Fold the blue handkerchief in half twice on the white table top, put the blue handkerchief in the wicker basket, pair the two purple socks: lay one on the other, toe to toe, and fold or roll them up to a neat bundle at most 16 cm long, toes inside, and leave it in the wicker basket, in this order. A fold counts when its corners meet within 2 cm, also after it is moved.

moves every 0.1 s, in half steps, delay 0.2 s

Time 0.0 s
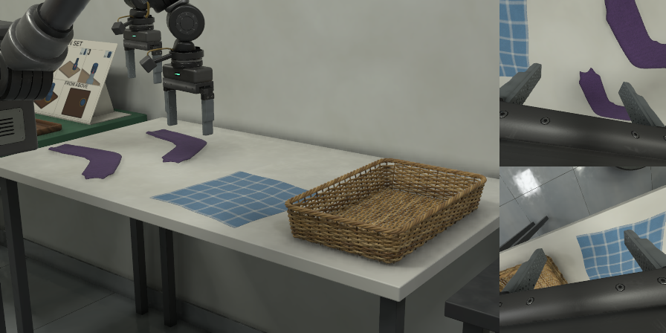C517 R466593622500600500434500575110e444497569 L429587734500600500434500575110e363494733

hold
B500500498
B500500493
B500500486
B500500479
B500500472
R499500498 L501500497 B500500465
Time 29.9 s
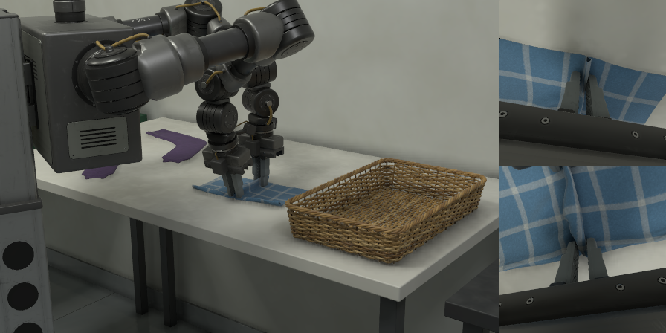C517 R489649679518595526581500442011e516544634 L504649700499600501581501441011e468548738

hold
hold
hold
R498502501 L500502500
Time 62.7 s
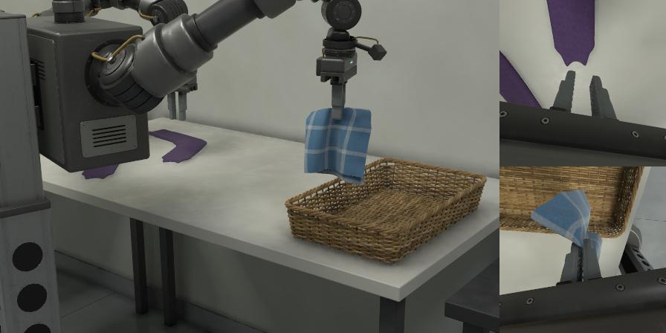C517 R545590623499600501458500409004e522510566 L448620761500600500586500449023e395529784

R531572467499518498500
R511592486
R506596499500502500500
R515586520
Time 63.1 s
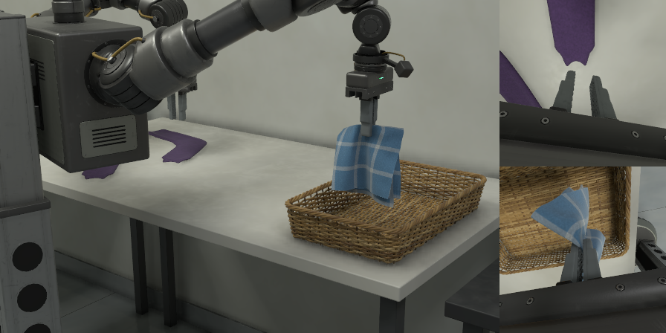C517 R557597610500600500437500422004e524517559 L447620761500600500586500449023e395529784

R530570539
R546548559499500498500
R557534569
R561530574
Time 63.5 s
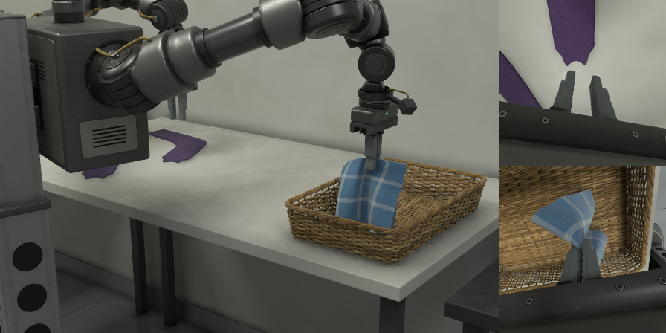C517 R560615613499600500437500423004e530526563 L448620761500600500586500449023e395529784

R557538571e524540588
R553548566e522554584
R551556561
R550560559
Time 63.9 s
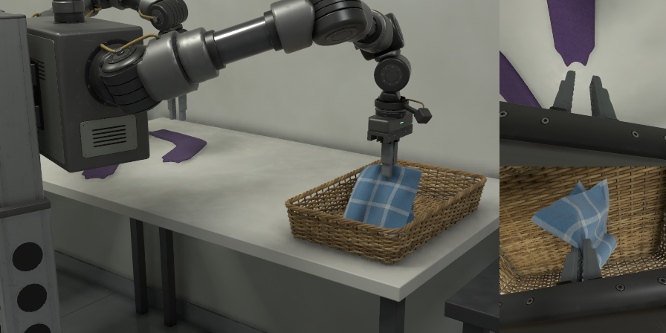C517 R572622627500600500437499423004e535532582 L447620761500600500586500449023e395529784

R547562556
R539562548
R534558542e496570576
R531552535
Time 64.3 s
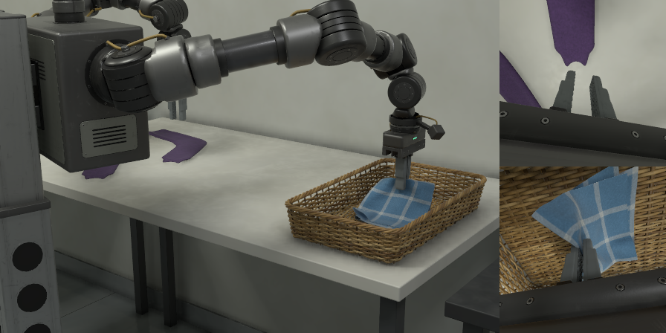C517 R582634639499600500437499423004e538544600 L448620761500600500586500449023e395529784

R523544527
R514524516
R505508507
hold
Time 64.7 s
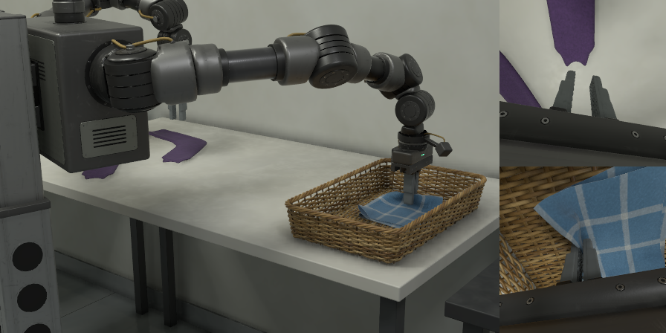C517 R588645646499600500437499423004e536557616 L448620761500600500586500449023e395529784

hold
hold
R503498503500500500522
R505494507
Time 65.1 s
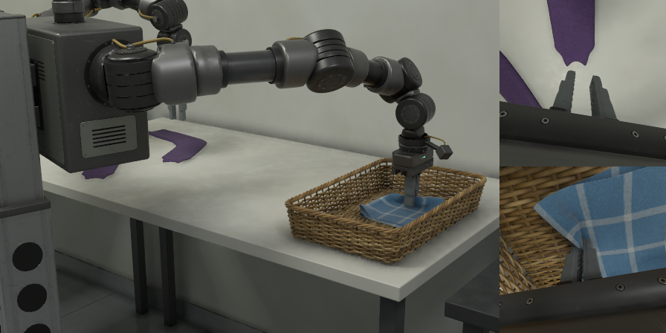C517 R588646647500600500437500423004e535559617 L447620761500600500586500449023e395529784

R509492511
R511486515
R509472509
R503454503
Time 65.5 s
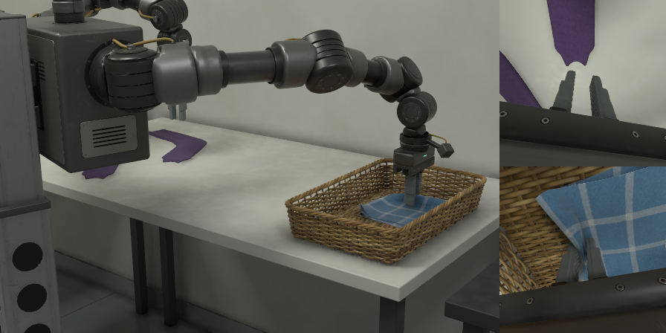C517 R589645648500600500437500423019e534559620 L448620761500600500586500449023e395529784

R500436491
R498422481500500500507
R497416460
R497420443
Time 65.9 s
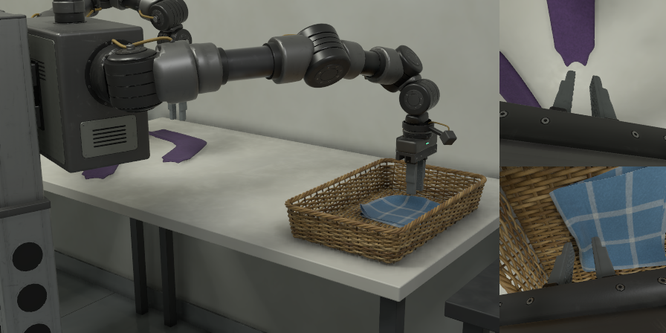C517 R590637649500600500437500423026e533555622 L448620761500600500586500449023e395529784

R495424430
R494432433500500500507
R496446447
R497464464
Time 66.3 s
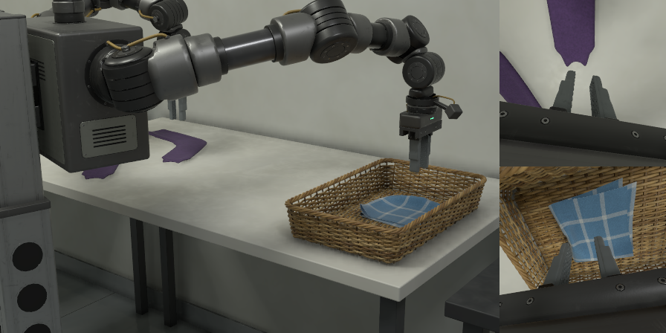C517 R590621639500600500437500423033e535541609 L448620761500600500586500449023e395529784

R499482483
hold
R500500500
hold
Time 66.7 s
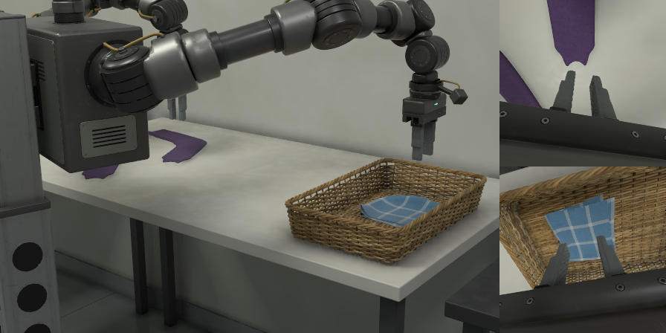C517 R589613631500600500437500423040e535535601 L447620761500600500586500449023e395529784

hold
R494516487500518500500
R490534472500536500495
R487552455501554502500
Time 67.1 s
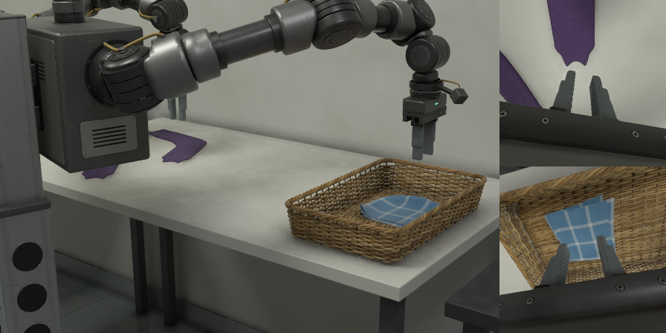C517 R589613631500600500436500423040e535535601 L447620761500600500586500449023e395529784

R486560449500562500500
R483566446500568500500
R483566451500564500495
R485570461500556500500
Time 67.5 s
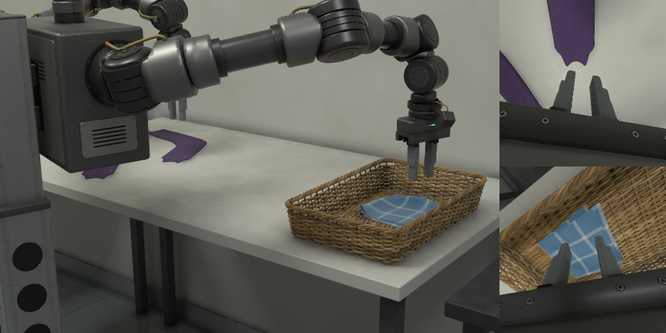C517 R587624622500600500412500453035e538540590 L448620761500600500586500449023e395529784

R490576472500544500500
R495572485500528500500
R498558495500516500500
R500534500
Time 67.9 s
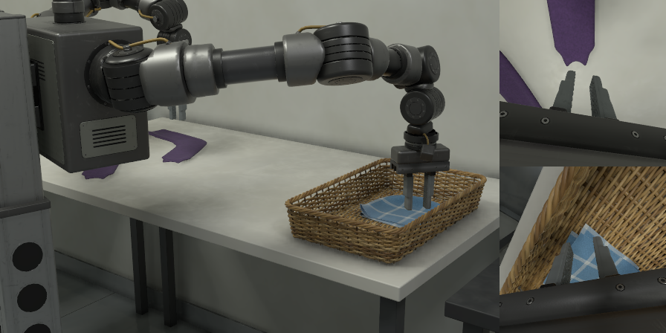C517 R584638615500600500401500487030e539550579 L447620761500600500586500449023e395529784

hold
hold
hold
hold
R500508500
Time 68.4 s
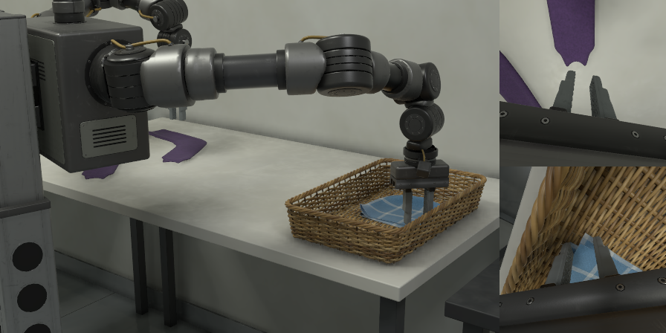C517 R584644614500600500400500492030e539555578 L447620761500600500586500449023e395529784

R498516501
R498522501
R501520502
R500512500
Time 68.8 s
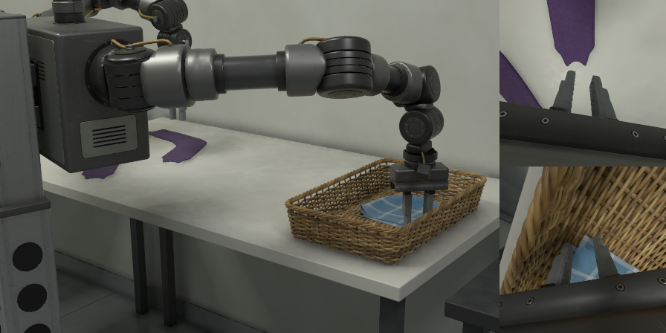C517 R584646614500600500400500491030e539556579 L448620761500600500586500449023e395529784

R500506500
hold
hold
R499506498500500500493
R497506499500500500490
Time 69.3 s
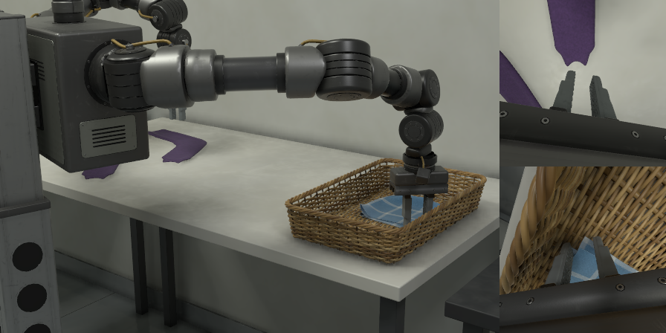C517 R584648615500600500400500491030e539557579 L447620761500600500586500449023e395529784

R496506500500500500490
R495506498500500500490
Re499494498
R497506497
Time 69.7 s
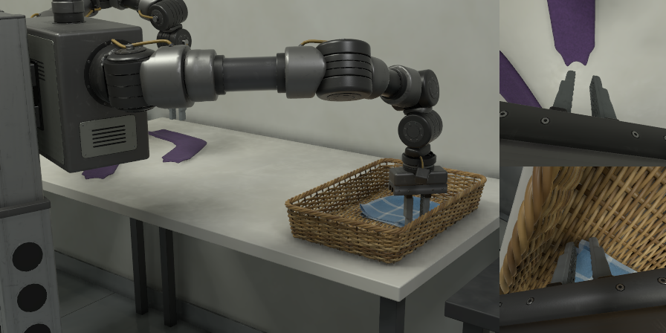C517 R583648615500600500400500491015e539557578 L447620761500600500586500449023e395529784

hold
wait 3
R499500498
R499496498498500501511
R502492499
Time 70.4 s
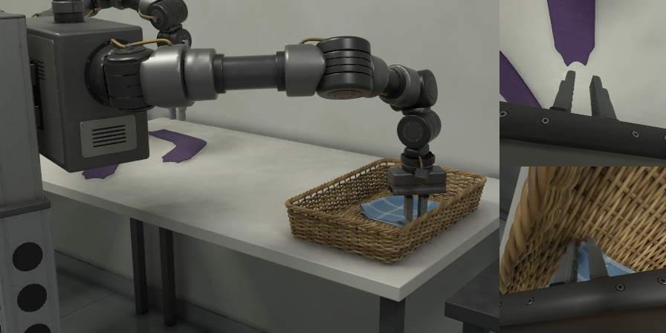C517 R583648615500600500400500491015e539556578 L447620761500600500586500449023e395529784

R503484501500500500500
R502470499
R500456500
R496442502
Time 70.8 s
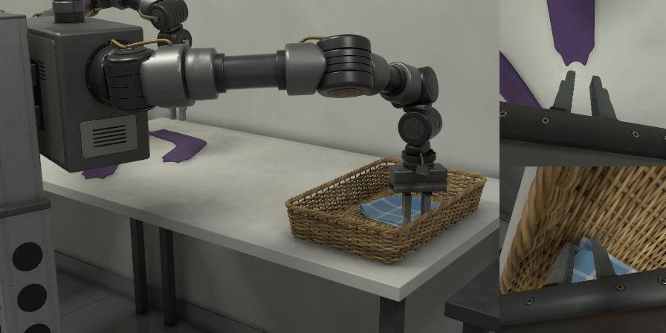C517 R583646614500600500400500491026e539555578 L448620761500600500586500449023e395529784

R493428505500500500511e495452498
R489418509e490436498
R484416514500500500503e488436499
R481430513e490448502
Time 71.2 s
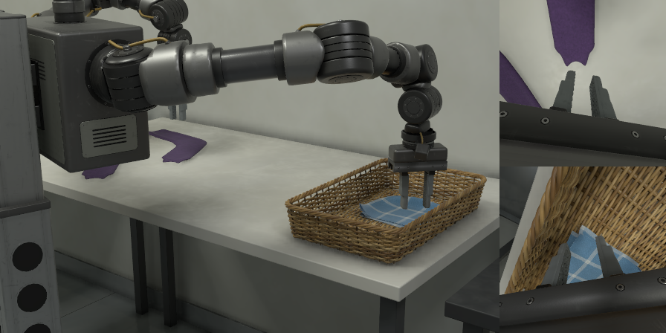C517 R583633615500600500400500491037e538549577 L448620761500600500586500449023e395529784

R486450508e494470501
R493476503e498488501
Re499492503
hold
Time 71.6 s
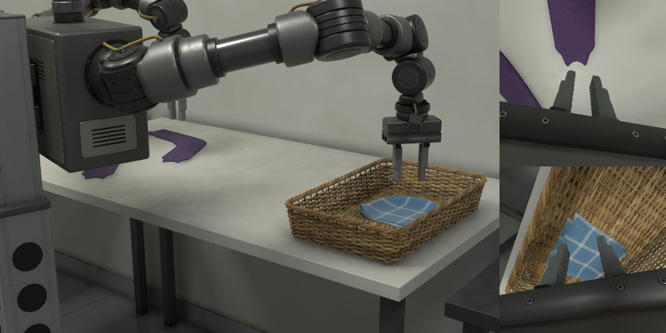C517 R580621617500600500400500491040e536538576 L447620761500600500586500449023e395529784

hold
hold
R504516498
R508538494500502500500
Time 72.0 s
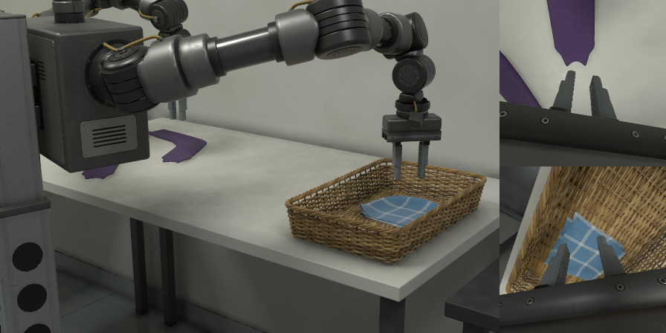C517 R580620617500600500400500491040e536537576 L448620761500600500586500449023e395529784

R513564490500504500500
R517582488500504500494
R515588489500504500500
R512582493
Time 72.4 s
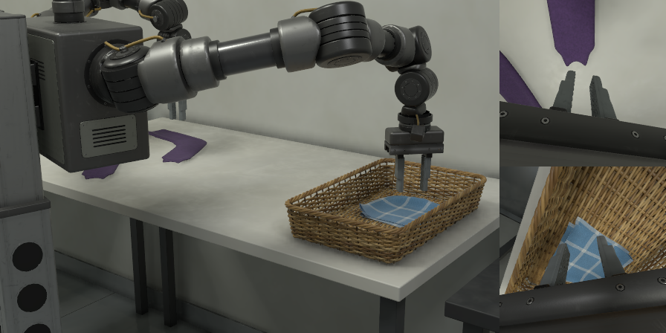C517 R581629616500600500400500493040e537541577 L447620761500600500586500449023e395529784

R505564498
R500548500
R500532500
R499524498
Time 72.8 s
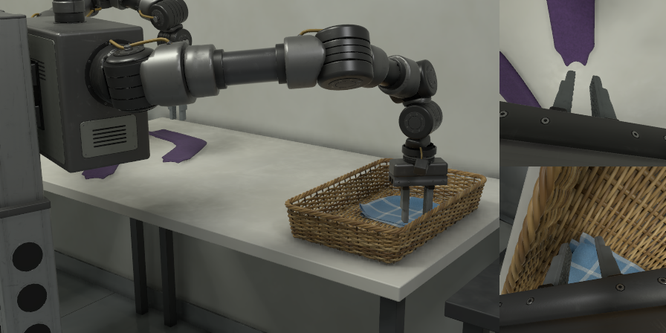C517 R583644615500600500400500494034e539551579 L448620761500600500586500449023e395529784

R500514500
hold
hold
hold
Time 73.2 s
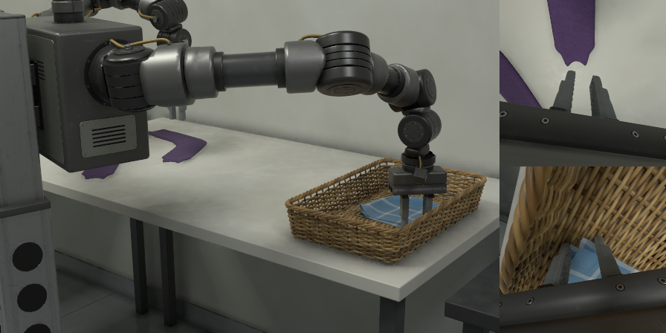C517 R583648615500600500400500495034e539554579 L447620761500600500586500449023e395529784

R497506499500500500492
R496504500500500500490
R493504499500500500490
R491504500
R493504499501500502497
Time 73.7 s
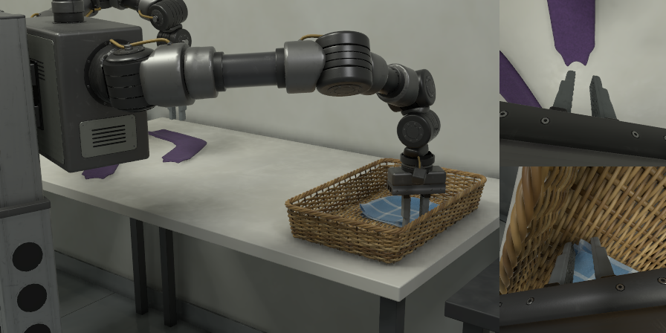C517 R583648615500600500400500495019e539554579 L447620761500600500586500449023e395529784

R493504499
R495504498
R493504499498500501500
R495500498
